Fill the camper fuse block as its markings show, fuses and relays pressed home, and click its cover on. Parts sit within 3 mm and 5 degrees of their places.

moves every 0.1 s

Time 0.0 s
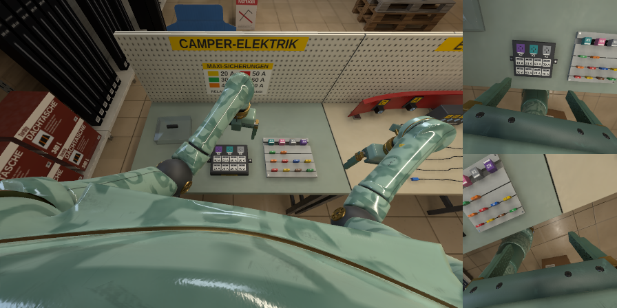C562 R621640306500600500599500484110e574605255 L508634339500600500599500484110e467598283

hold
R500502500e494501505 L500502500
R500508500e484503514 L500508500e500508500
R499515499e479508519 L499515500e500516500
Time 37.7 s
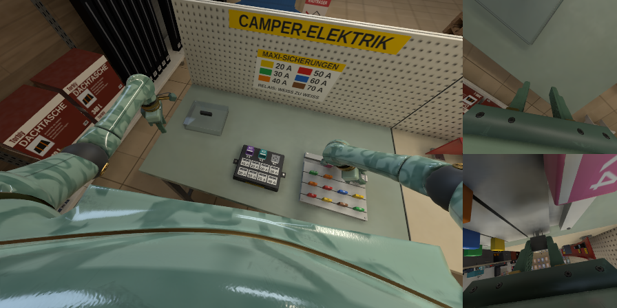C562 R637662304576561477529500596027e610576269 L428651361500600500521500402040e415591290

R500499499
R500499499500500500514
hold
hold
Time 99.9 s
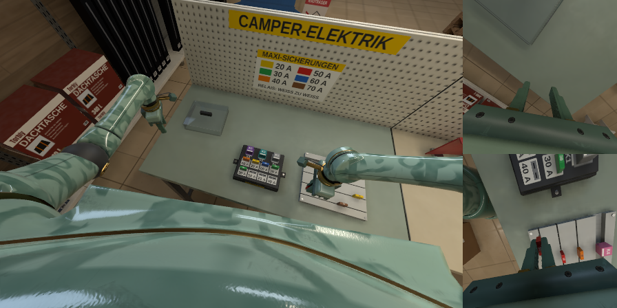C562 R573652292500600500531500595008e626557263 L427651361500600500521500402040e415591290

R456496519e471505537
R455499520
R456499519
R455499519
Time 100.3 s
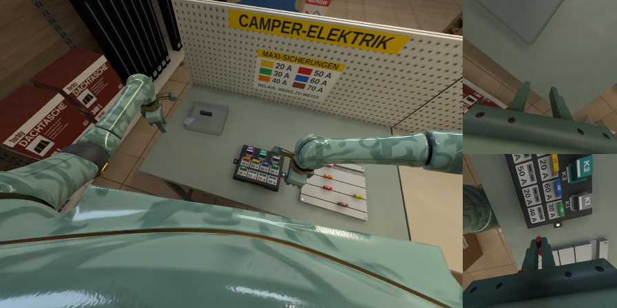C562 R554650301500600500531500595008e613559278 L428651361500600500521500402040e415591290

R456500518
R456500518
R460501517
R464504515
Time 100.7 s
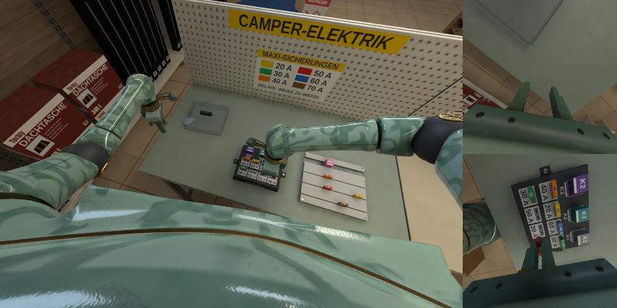C562 R536651309500600500531500595008e596562288 L428651361500600500521500402040e415591290

R473508511
R481512508
R490513504
R496512502
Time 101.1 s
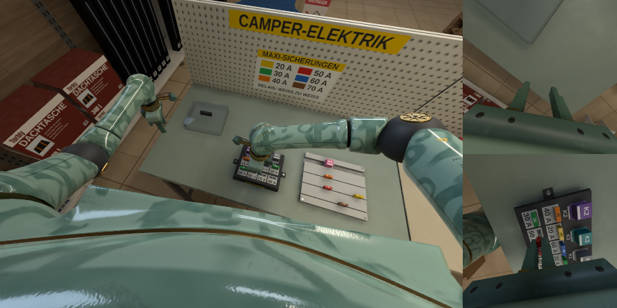C562 R526655313500600500531500595008e586567290 L428651361500600500521500402040e415591290

R500509500
R500505500
R501502500
hold
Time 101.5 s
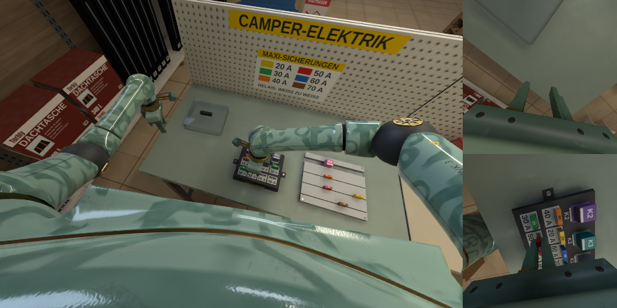C562 R526658313500600501531499595008e585569290 L428651361500600500521500402040e415591290

R500500499
hold
hold
R500502499499499500500
R500504499
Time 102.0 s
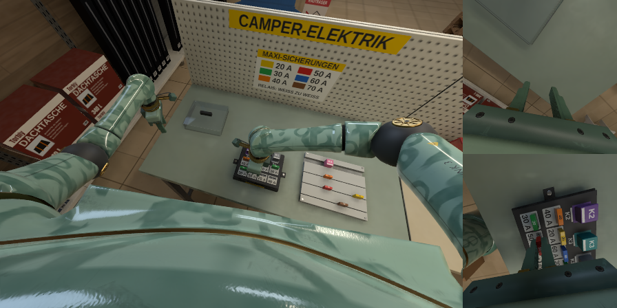C562 R526659313500600500530500595008e585569289 L428651361500600500521500402040e415591290

R499505499
R499506499
R500507500
R500509499
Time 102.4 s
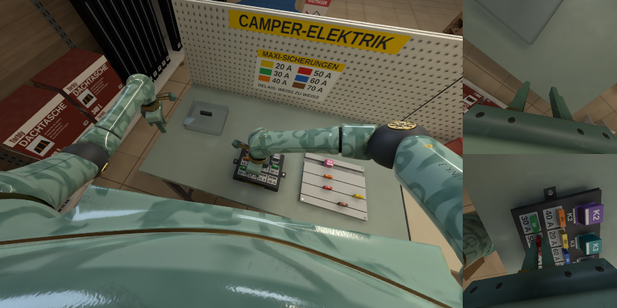C562 R526662313500600500530500595008e584570289 L428651361500600500521500402040e415591290

R500511499
R500513499
R501515499
R501514499
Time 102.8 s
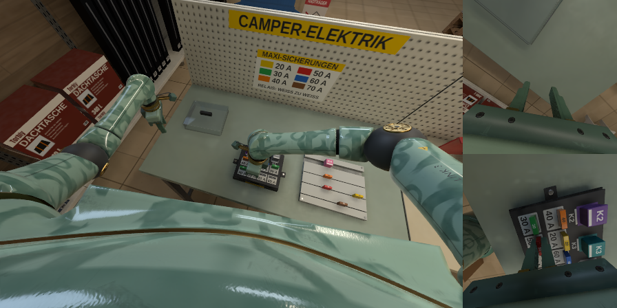C562 R526663314500600500530500595008e583572289 L427651362500600500521500402040e415591291

hold
hold
R501508499
R501502499
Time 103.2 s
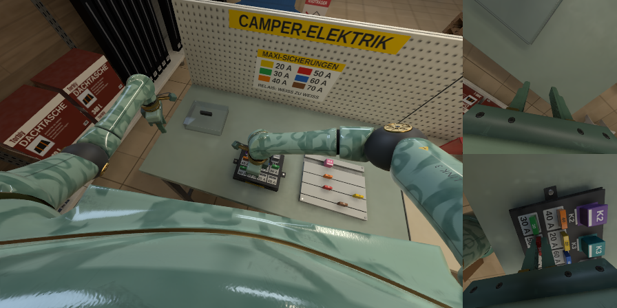C562 R526663313500600500530500595008e583572289 L428651361500600500521500402040e415591290

R500501499
hold
hold
hold
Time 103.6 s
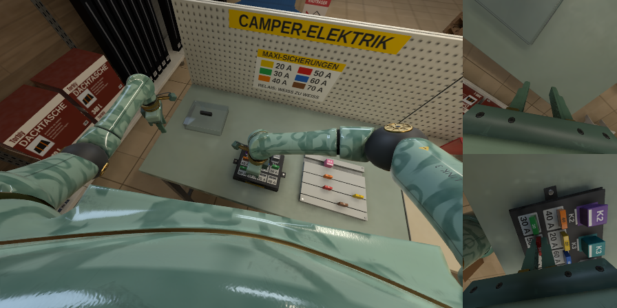C562 R526663313500600500530500595008e583572289 L428651361500600500521500402040e415591290

R500501500500500500515
hold
R500500499
hold
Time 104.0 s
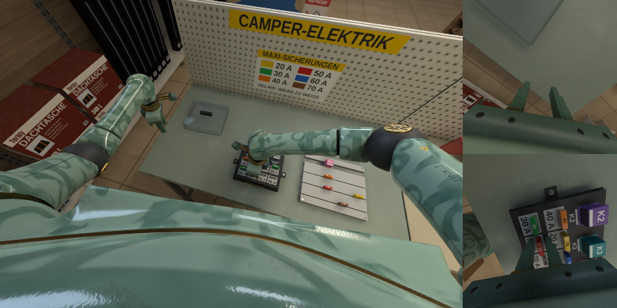C562 R526663313500600500530500595023e583572288 L428651361500600500521500402040e415591290

R501499500
R501499500
R500497500
R500493500
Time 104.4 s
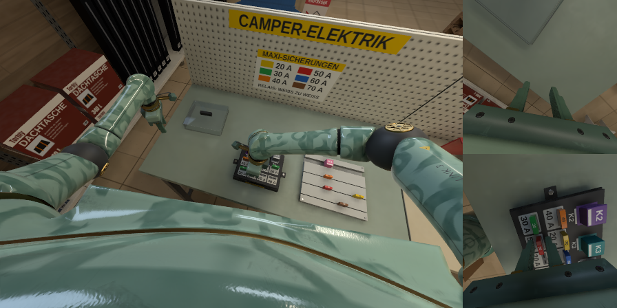C562 R526662313500600500530500595023e584572288 L427651361500600500521500402040e415591290

R501488499
R507484498
R516483496
R530488493
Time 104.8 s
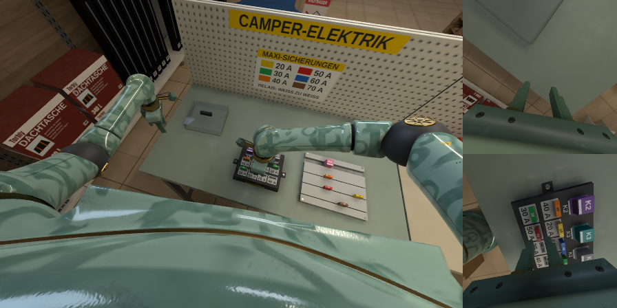C562 R531656311500600500530500595023e589567289 L428651361500600500521500402040e415591290

R541494490
R549499488e540489483
R552500487
R553500487
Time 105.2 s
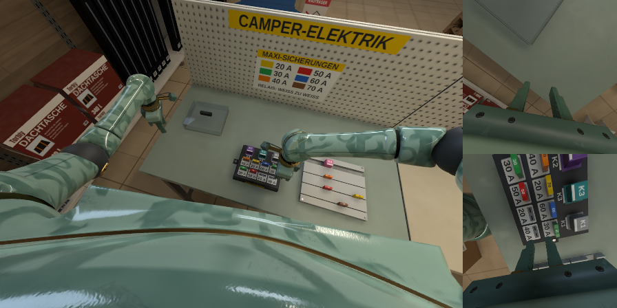C562 R552655306500600500530500595023e606563281 L427651361500600500521500402040e415591290

R554500486
R554500486
R553500486
R553500487
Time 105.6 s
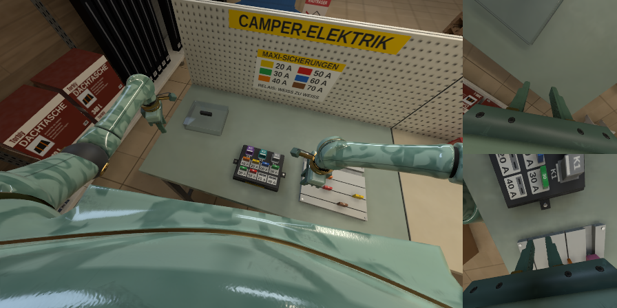C562 R576655300500600500530500595023e622559267 L427651361500600500521500402040e415591290

R554500487
R554500487
R554501487
R553500487
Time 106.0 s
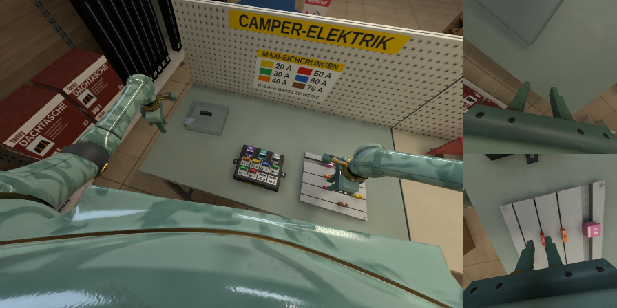C562 R600656294499600499530501595023e633554252 L427651361500600500521500402040e415591290

R552500487e513488473
R549500488e510489477
R544501489
R536502491
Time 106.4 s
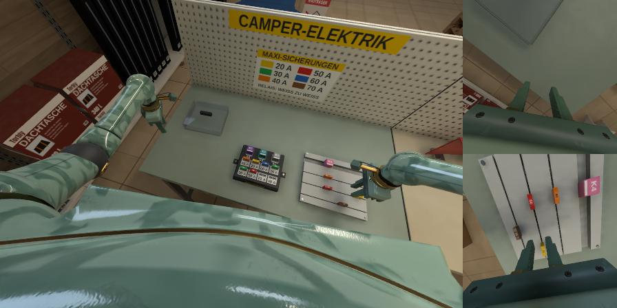C562 R620656289499600499530501595023e637550242 L427651361500600500521500402040e415591290

R528504493
R519507495
R511509497
R505508499501500499500
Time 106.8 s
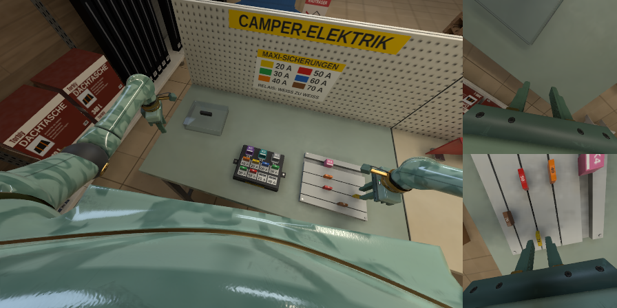C562 R628659287499600499530501595023e638550239 L427651361500600500521500402040e415591290

R501506499
R499503500500500500500
hold
R500500500
hold
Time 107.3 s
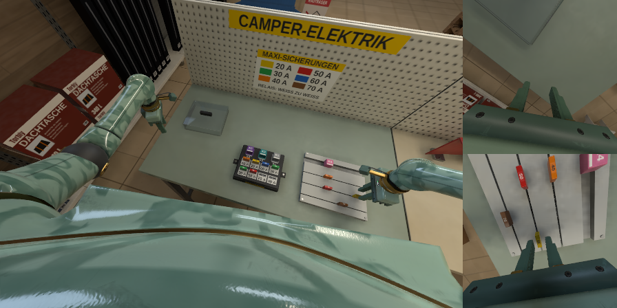C562 R628660287500600500530500595023e637551240 L427651361500600500521500402040e415591290

hold
R499505498
R499511497
R499513497
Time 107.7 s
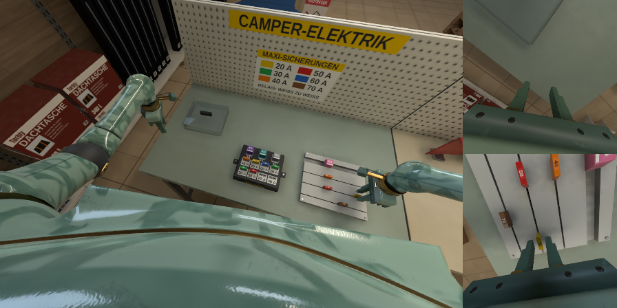C562 R627664287500600500530500595023e637553241 L427651361500600500521500402040e415591290

R499512499
R500508500
R500505500
hold
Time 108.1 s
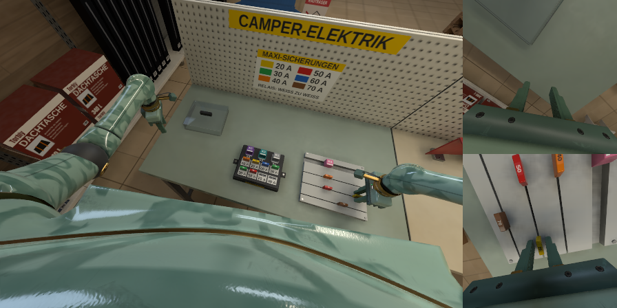C562 R627667286500600500530500595023e636555242 L427651361500600500521500402040e415591290

hold
R500500500500500499477
hold
hold
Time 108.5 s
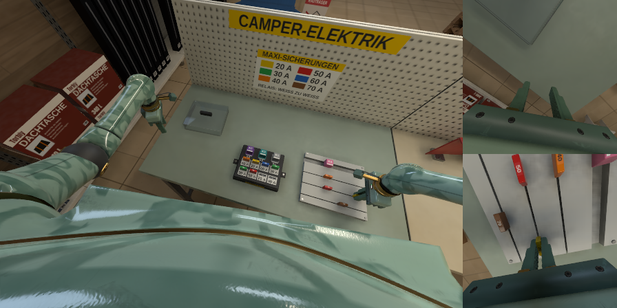C562 R627667287501600500530500595008e636555243 L427651361500600500521500402040e415591290

R500500499
R500498499
R500494499
R500488500
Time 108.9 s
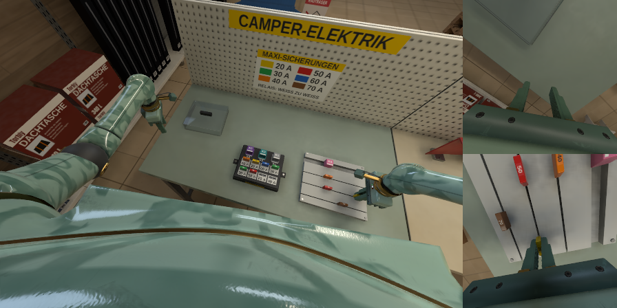C562 R627665286501600500530500595008e636554242 L427651361500600500521500402040e415591290

R498479501
R495473501
R484471503
R472473506
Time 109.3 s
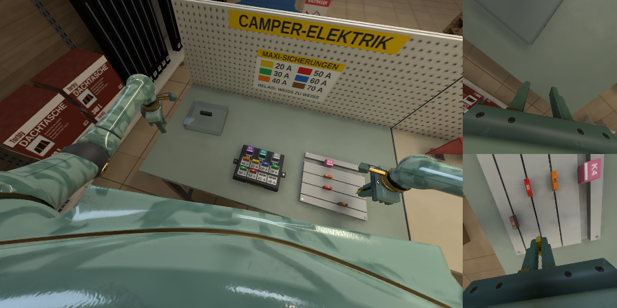C562 R622654288501600500530500595008e638549238 L427651361500600500521500402040e415591290

R460482510e498495513
R451493512500500501500
R447498513
R447499513
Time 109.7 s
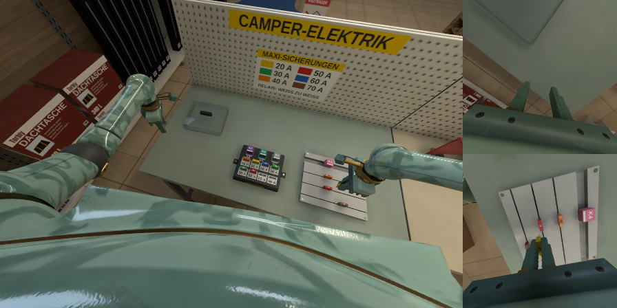C562 R601651293500600500530500595008e636550246 L427651361500600500521500402040e415591290

R447500512
R447500512
R447500512e478509537
R447500512
